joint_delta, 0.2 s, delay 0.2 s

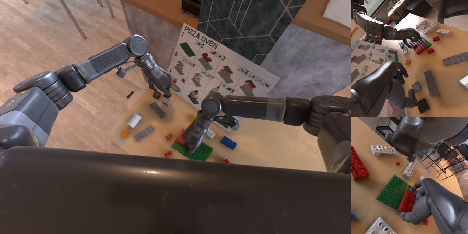R joints 54 31 -98 100 91 -65 -88, 221 -63 24, 1 0 -100, -88 48 -1, 37, tips 15 11 124, 15 83 125, 6 45 63, -10 43 55, -22 42 51. L joints 53 31 -68 77 96 -78 -84, 418 105 93, 0 0 -100, 50 87 0, 22, tips 17 -22 107, 17 -72 108, 6 -44 74, -10 -40 66, -22 -39 60. Torso joints 344. Base. Head 5 66. Camera 55 6 692, 39 3 -92, 9 -100 0

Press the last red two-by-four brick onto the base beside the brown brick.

R497496497494493500502485t503535492i503467494m500500500r500500500l500500500 L501500500501500499501501t500500500i500500500m500500500r500500499l500500500 B500500500
